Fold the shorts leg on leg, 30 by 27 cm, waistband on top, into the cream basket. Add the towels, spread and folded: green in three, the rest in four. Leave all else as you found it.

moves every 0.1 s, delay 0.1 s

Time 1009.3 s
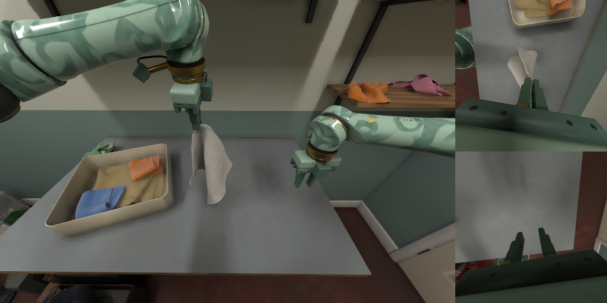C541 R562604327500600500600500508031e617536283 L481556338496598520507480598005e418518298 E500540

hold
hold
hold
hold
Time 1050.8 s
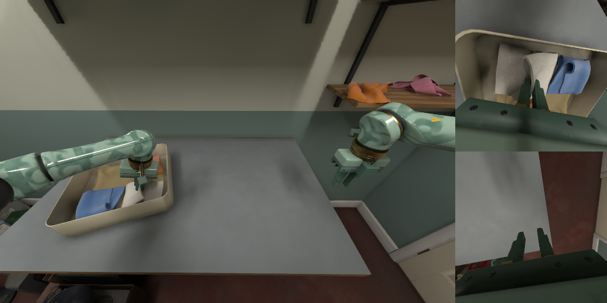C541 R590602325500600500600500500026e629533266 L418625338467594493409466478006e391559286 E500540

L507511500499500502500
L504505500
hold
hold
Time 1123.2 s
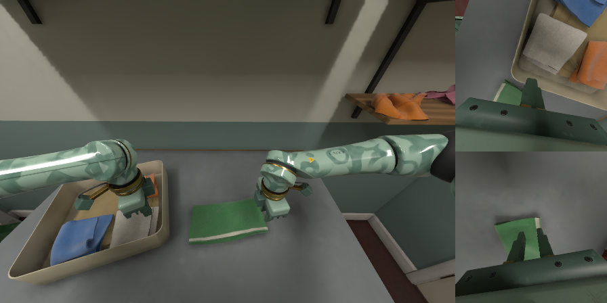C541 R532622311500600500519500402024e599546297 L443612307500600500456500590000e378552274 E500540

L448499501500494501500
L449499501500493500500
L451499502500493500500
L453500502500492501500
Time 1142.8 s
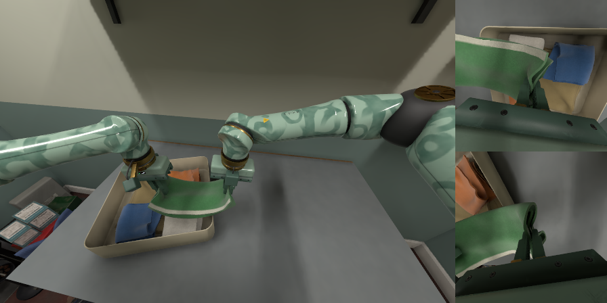C541 R501605321489599500599511496006e580532302 L451605320511599500401511504008e388550283 E500540

B502542540
B502532531
B501521520
L503498499499499501500 B500510509
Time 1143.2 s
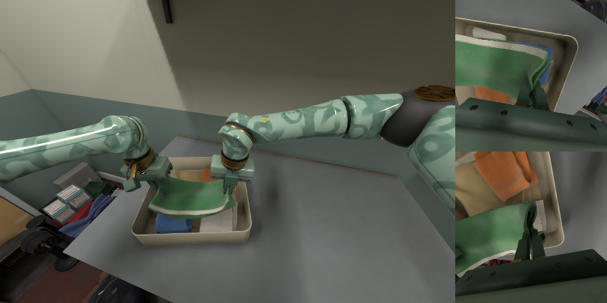C541 R502605321489599500599511496006e578532303 L452605320512599500401512504008e386550282 E500540

hold
L502499500
hold
hold
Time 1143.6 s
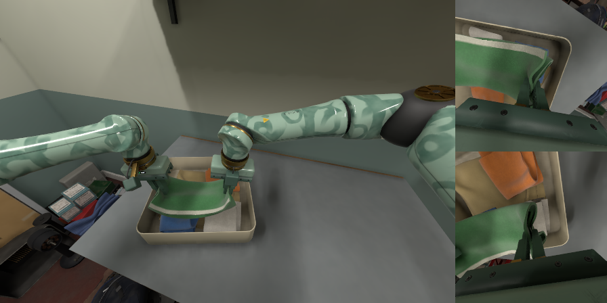C541 R501605321489599500599511496006e575532304 L451605320511599499401511503008e384550281 E500540

hold
hold
hold
hold
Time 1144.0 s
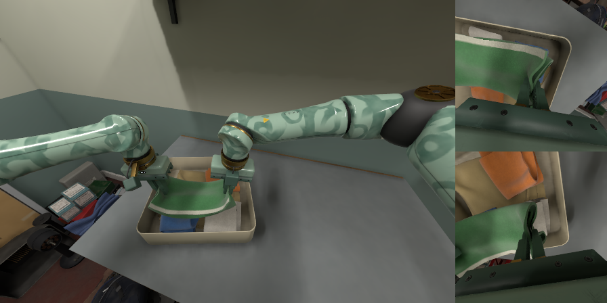C541 R501605321489599500599511496006e575532304 L451605320511599500401511503008e384550281 E500540

hold
R500504499 L501504499
R501509499 L501509499
R501514500 L501514500
R501517500 L501517500
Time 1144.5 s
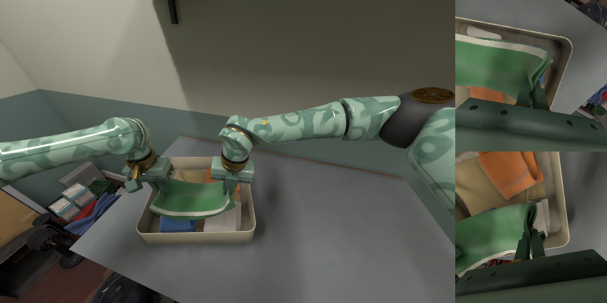C541 R502607321489599500599511496006e575533304 L452607320511599499401511503008e384551281 E500540

R501519499 L501518499
R502519499 L501518500
R501518499 L501519500
R501519499 L501519499
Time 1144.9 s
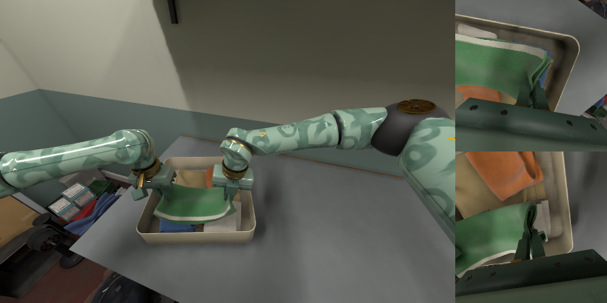C541 R502615321489599500599511496006e575538305 L452615320511599499401511503008e385555282 E500540

R500519500 L500518499
R500518499 L500519499
R500518500 L500519500
R500518500 L500518500
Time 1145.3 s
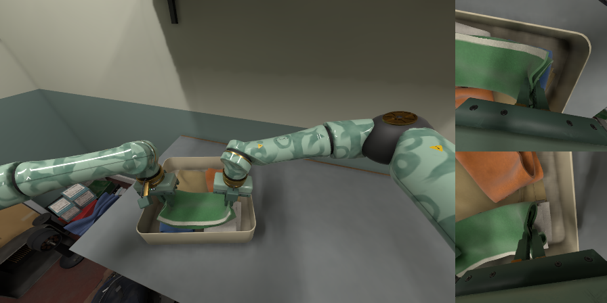C541 R502624321489599500599511496006e574543305 L452624320511599499401511503008e386560281 E500540

R501514499 L500513499
R501509499 L500508499
R500504500 L500504500
hold
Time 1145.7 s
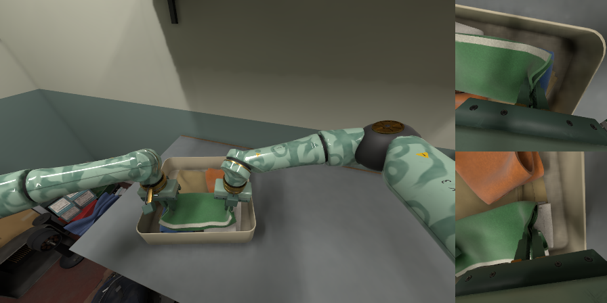C541 R502630321489599500599511496006e573547306 L452630320511599499401511504008e386563281 E500540

hold
hold
R500499499500500500519 L500499499500500500517
hold
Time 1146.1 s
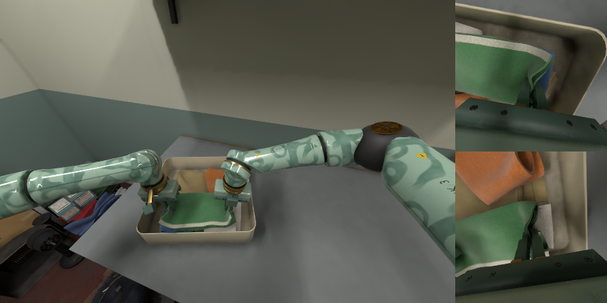C541 R502630321489599500599511496008e573548306 L452630320511599499401511504008e386563281 E500540

hold
hold
hold
hold
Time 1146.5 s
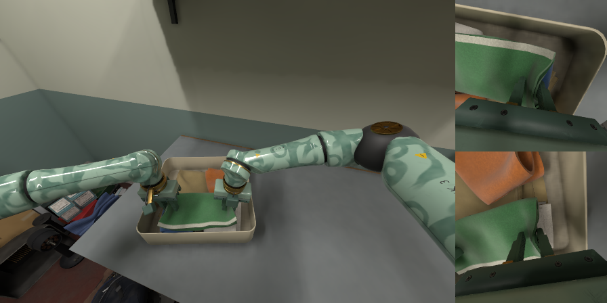C541 R502630321489599500599511496025e573548306 L452630320511599499401511504025e386563281 E500540

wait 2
R502498500 L498499500
R506496499 L495496500
R510495499 L490494499
R515494500 L485494499
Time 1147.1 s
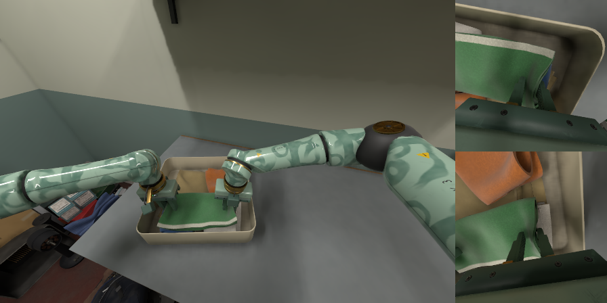C541 R503629320489599500599511496025e574547305 L451629320511599499401511504025e386562280 E500540

R516492500 L485493500
R512490500 L489490500
R507487499 L493486499
R503483499 L496483499
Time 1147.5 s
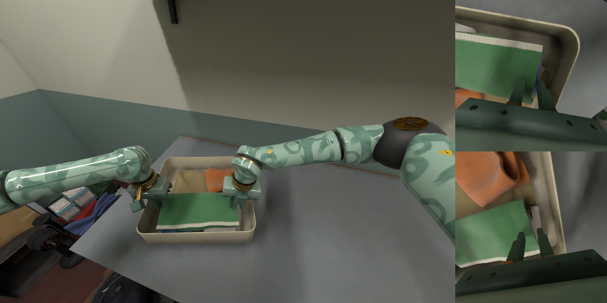C541 R509627321489599500599511496025e580544304 L446627320511599500401511504025e382560277 E500540

R502481500 L498481499
R501481500 L499482499
R501482499 L499482500
R501482499 L500482500
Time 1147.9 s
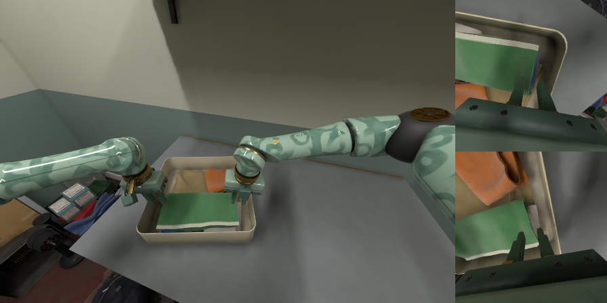C541 R510620321489599500599511496025e582540304 L444619320511599500401511504025e380556276 E500540

R500484500 L500484499
R500489500 L500488499
R500493500 L500493500
hold
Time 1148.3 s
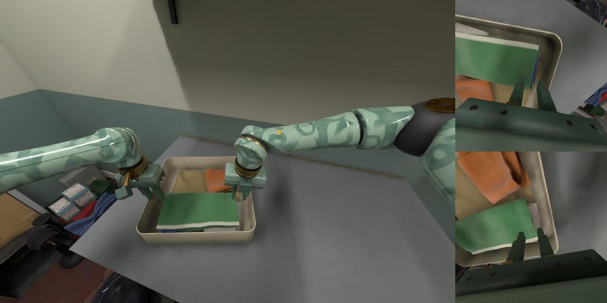C541 R510612321489599500599511496025e583536303 L444612320511599500401511504025e380553276 E500540

R500499499
hold
hold
R505490498500500500540 L498489497501500500540
R511479495500500500540 L495478495501500500540
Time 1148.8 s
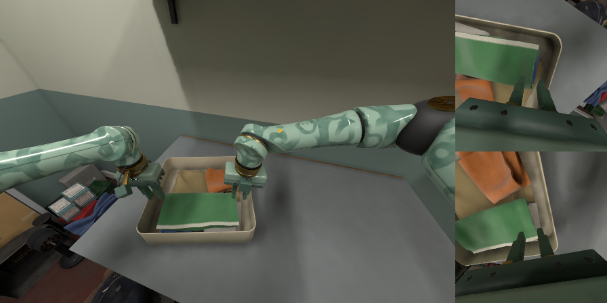C541 R510611321489599500599511496025e583535303 L444611320511599499401511503025e380553276 E500540

R517470492500500500540 L491470492500500500540
R522467490500500500540 L489468491500500500540
R527469488500500500540 L487469490500500500530
R531472487500500500513 L485472490
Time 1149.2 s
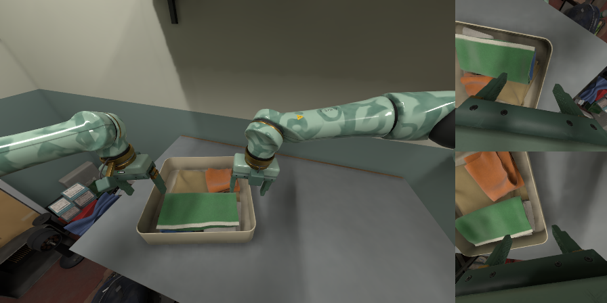C541 R517600318488599500599512496097e591528299 L440600318511599501401511503105e377547273 E500540

R534475485 L483475489
R537477484e532486474 L482478488
R540481483 L480481488
R541485482 L479484488
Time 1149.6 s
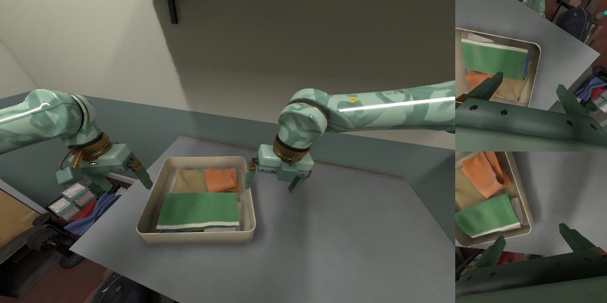C541 R532589312488599501599512496110e606522289 L433589313511599501401511503110e372543265 E500540

R534490485 L483490490
R524494489 L489495493
R512498495 L494498497
hold
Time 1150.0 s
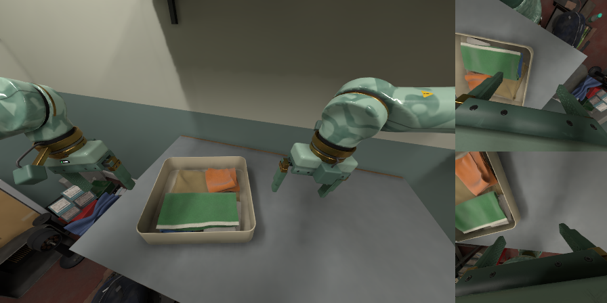C541 R546584306488599501599512496110e618522277 L426584309511599500401511503110e369541258 E500540

hold
hold
hold
hold
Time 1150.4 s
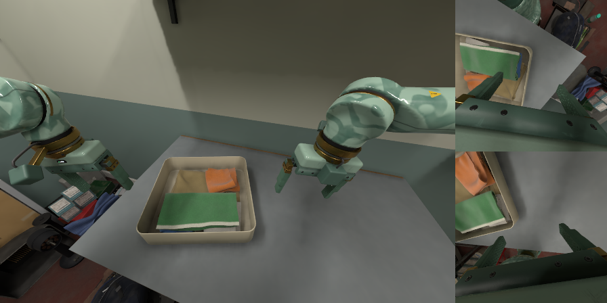C541 R547584306489599501599511496110e619522276 L426584309511599500401511503110e369541258 E500540

hold
hold
hold
hold
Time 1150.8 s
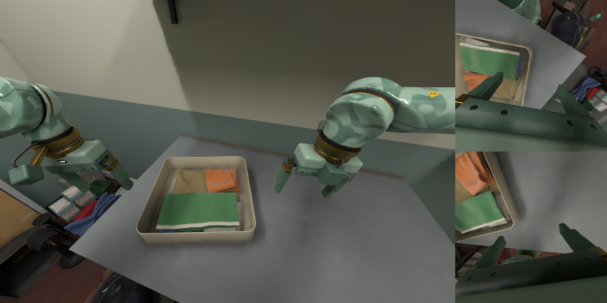C541 R547584306489599501599511496110e619522276 L426584309511599500401511503110e369541258 E500540

hold
hold
hold
hold
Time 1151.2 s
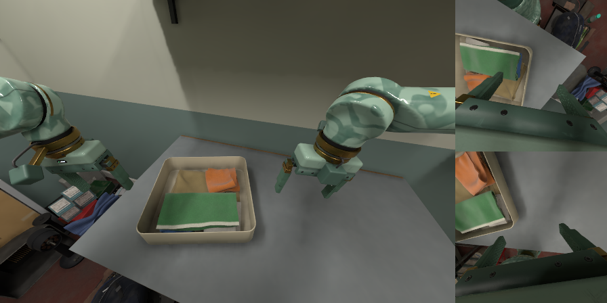C541 R547584306489599501599511496110e619522277 L426584309511599500401511503110e369541258 E500540

done
